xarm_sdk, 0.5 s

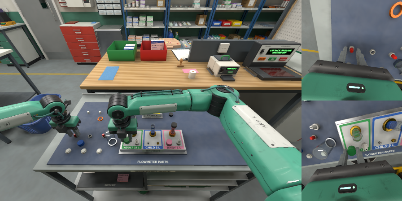R 435 114 80, -1 0 -100, -1 -100 0, 26. L 491 402 34, 1 1 -100, -1 -100 -1, 30. Base. Head 0 41. Camera 139 3 578, 75 0 -66, 0 -100 0
right.set_servo_cartesian([434.9, 113.8, 80.3, 179.9, 0.7, -0.4])
right.set_gripper_position(203)
left.set_servo_cartesian([490.6, 401.7, 34.4, -179.7, -0.5, -0.4])
left.set_gripper_position(231)
base.move(0.0, 0.0, 0.0)
head.move(0.1, 41.1)

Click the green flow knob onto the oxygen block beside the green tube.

right.set_servo_cartesian([434.2, 113.6, 55.2, 180.0, 0.7, -0.4])
right.set_gripper_position(122)
left.set_servo_cartesian([490.5, 401.5, 34.7, -179.8, -0.5, -0.5])
base.move(-0.1, 0.2, 0.0)
